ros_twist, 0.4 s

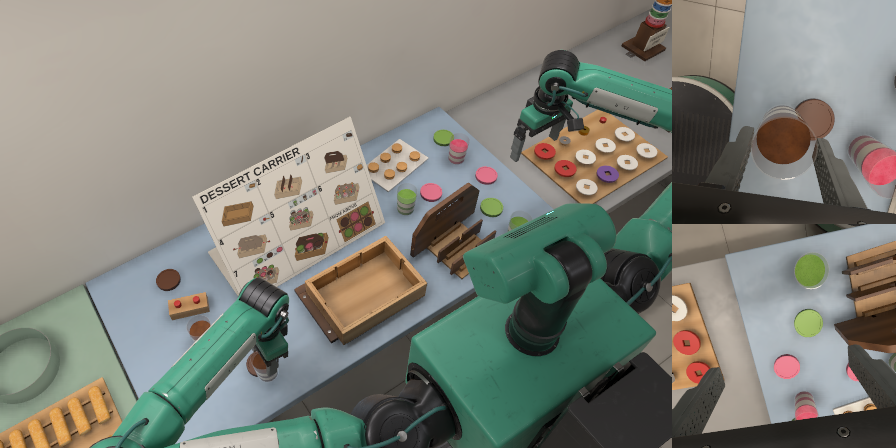R 447 -434 244, 0 0 -100, 0 100 0, 110. L 385 329 115, 1 13 -99, 100 1 1, 53. Base. Camera -158 456 1280, 52 -30 -80, -53 -84 -3

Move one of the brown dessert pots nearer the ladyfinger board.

right_twist: {linear: {x: 0.000, y: 0.001, z: 0.000}, angular: {x: 0.00, y: 0.00, z: 0.00}}
right_gripper: {position: 0.110}
left_twist: {linear: {x: 0.008, y: 0.226, z: -0.040}, angular: {x: 0.00, y: 0.00, z: 0.00}}
left_gripper: {position: 0.048}
cmd_vel: {linear: {x: 0.000, y: 0.000}, angular: {z: 0.000}}
